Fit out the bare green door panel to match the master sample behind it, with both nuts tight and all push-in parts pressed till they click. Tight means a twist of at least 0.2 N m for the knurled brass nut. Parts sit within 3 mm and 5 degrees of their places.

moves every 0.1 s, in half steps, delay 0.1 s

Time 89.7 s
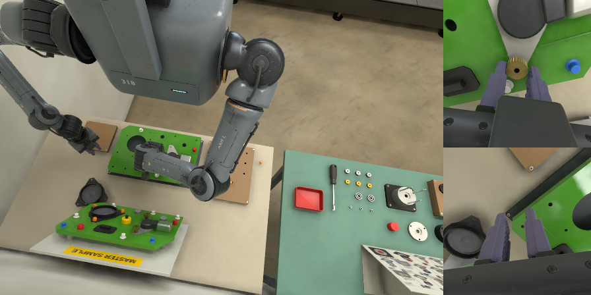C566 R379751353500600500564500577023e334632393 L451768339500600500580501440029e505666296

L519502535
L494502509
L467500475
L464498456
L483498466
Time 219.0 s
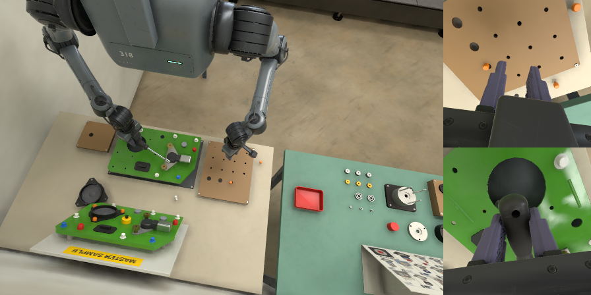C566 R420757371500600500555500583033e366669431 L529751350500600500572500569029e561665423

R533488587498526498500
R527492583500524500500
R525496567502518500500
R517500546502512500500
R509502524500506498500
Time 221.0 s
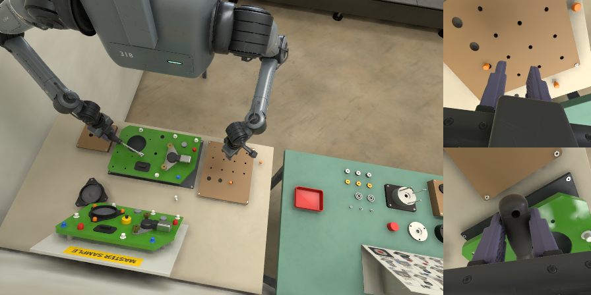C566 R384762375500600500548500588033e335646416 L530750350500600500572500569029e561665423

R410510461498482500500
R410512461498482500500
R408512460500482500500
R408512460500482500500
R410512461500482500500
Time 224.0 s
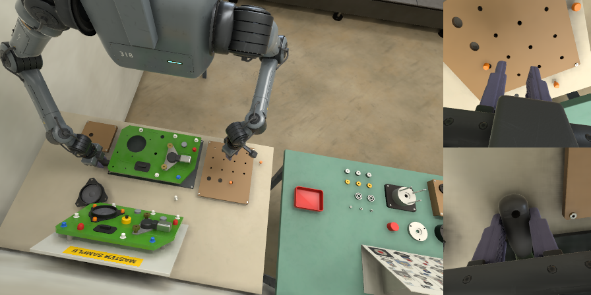C566 R374782351501600500511500599033e344663402 L529750350500600500572500569029e561665423

R501500513500492500500
R502498511500490500500
R502498511500490498500
R502500509500488498500
R501500504500486500500
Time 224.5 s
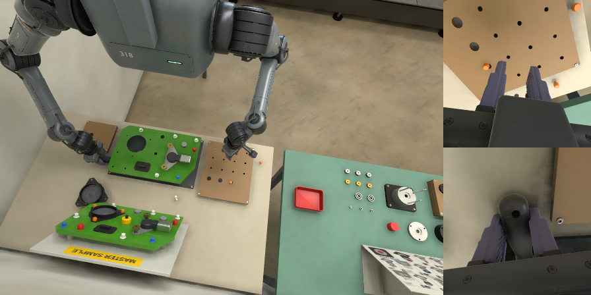C566 R375782354501600500502500600033e343662403 L529751350500600500572500569029e561665423

R500500500500484500500
R500500500500484500500
R502500500500484500500
R502498498500482500500
R503498497500480500500
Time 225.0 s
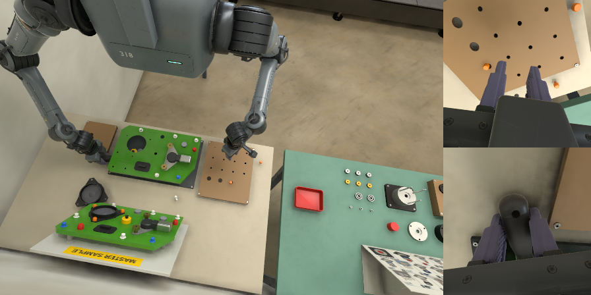C566 R375782354501600500488500599033e343661402 L529750350500600500572500569029e561665423

R505500497500480498500
R507500497500478498500
R505500495500482500500
R500498500500500500500
R491498502500516498500
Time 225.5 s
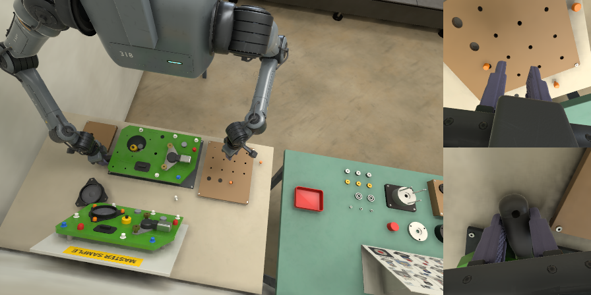C566 R376782353500600500471500596033e342661400 L530750350500600500572500569029e561665423

R470500496500514498500
R450500485500506500500
R441498479
R441500481
R441500481
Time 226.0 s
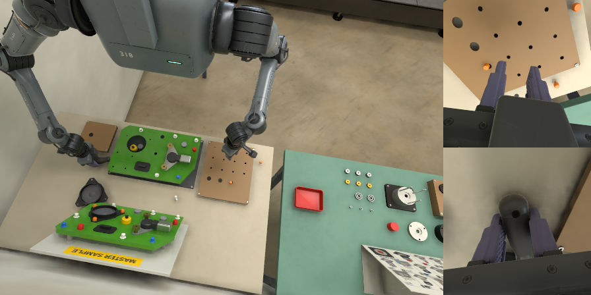C566 R365782350501600500479500598033e341659399 L529750350500600500572500569029e561665423

R441498479
R441498479
R441500479
R443500480
R443498480
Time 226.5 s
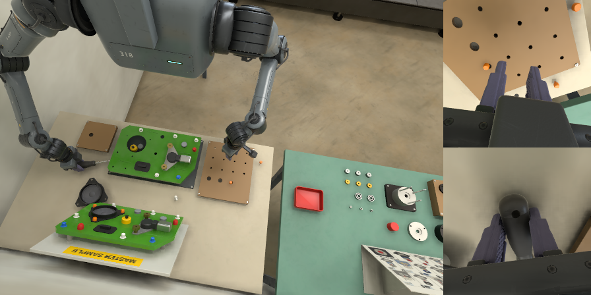C566 R349782345501600500479500598033e339657396 L530750350500600500572500569029e561665423

R441498481
R445492482
R468466489
R494440499500498500500
R521430517500488500500
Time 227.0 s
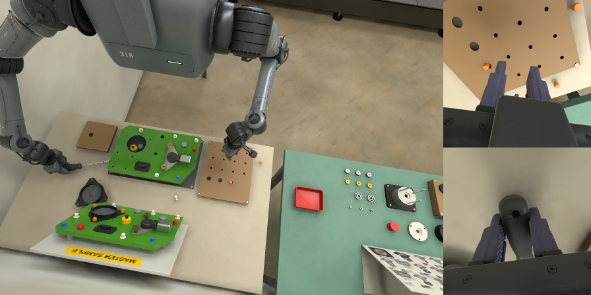C566 R337775340501600500478500598033e335652393 L530750350500600500572500569029e561665423

R547436530500476500500
R567454543500472500500
R579472552500472498500
R583482554500472498500
R583484552500472498500
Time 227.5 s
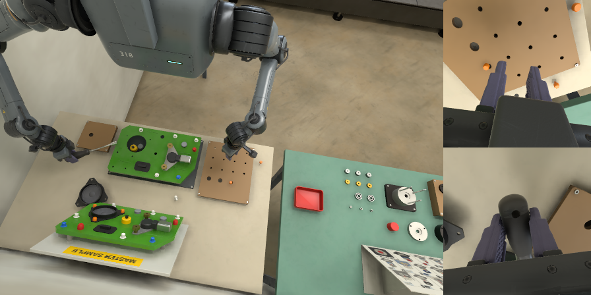C566 R352763351500600500457500590033e330642400 L530751350500600500572500569029e561665423

R583486552500472498500
R583486552500472500500
R583486552500472500500
R583486554500472498500
R583486554500472498500
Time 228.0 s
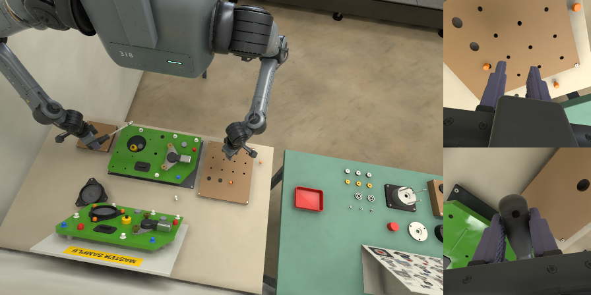C566 R378759367500600500432500573033e330641405 L530750350500600500572500569029e561665423

R583486552500472500500
R579488552500474500500
R574488548500476498500
R558490537502482498500
R538492524502488500500
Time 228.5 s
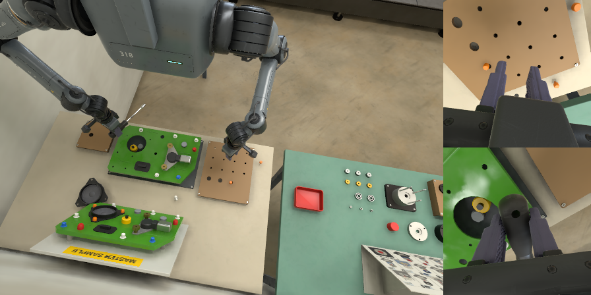C566 R398756380500600500417500555033e333647409 L530750350500600500572500569029e561665423

R518496512500494500500
R505500505
hold
hold
R493496476500514500500
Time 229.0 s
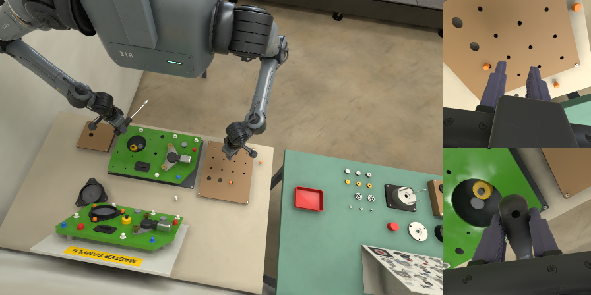C566 R400755382500600500415500553033e334647410 L529750350500600500572500569029e561665423

R486494450500528500500
R482494439502534500500
R484494439502536498500
R484494439500538500500
R482494439500536500500
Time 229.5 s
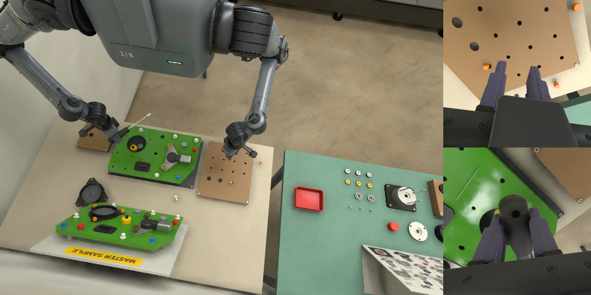C566 R397754368500600500433500575033e335651407 L529750350500600500572500569029e561665423

R485492437500536500500
R483492437502536500500
R484494439502536500500
R482494439500536500500
R484492439500536500500
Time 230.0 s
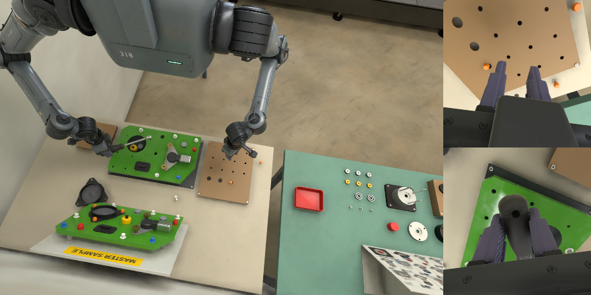C566 R392752351500600500463500593033e339657400 L530750350500600500572500569029e562665423

R484492439500536500500
R485494437500536500500
R482494439500536500500
R482492439500536500500e513512460
R484492439500536500500e504500452
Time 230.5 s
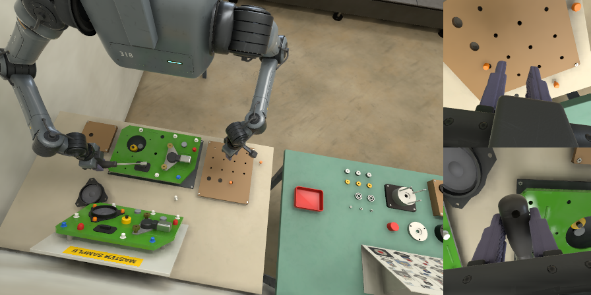C566 R387750334500600500498500600033e343663392 L530750350500600500572500569029e562665423

R487494446500532500500e498492451
R489496457500524500500e497490458
R495498476500514498500e496494479
R497498493
hold
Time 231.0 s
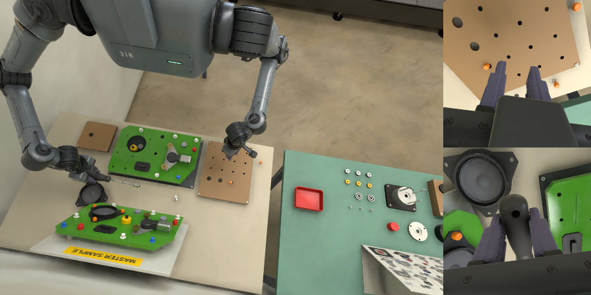C566 R385749323500600500520500598033e343662381 L529750350500600500572500569029e562665423

hold
B500498500
B500490500
B500477500
B500462499
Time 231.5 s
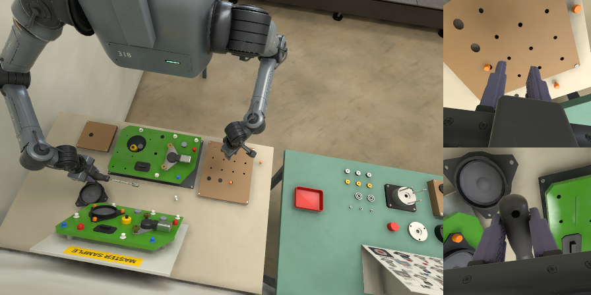C566 R381749324500600500520500598033e339662382 L526750351500600500572500569029e557665424

B500451499
B500447499
B500451499
B500460499
B500474499
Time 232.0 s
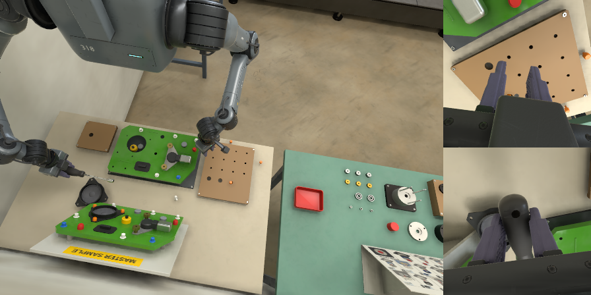C566 R355749328500600500521500598033e317662386 L500751355500600500572500569029e535665427

B500490500
hold
hold
hold
R498498500
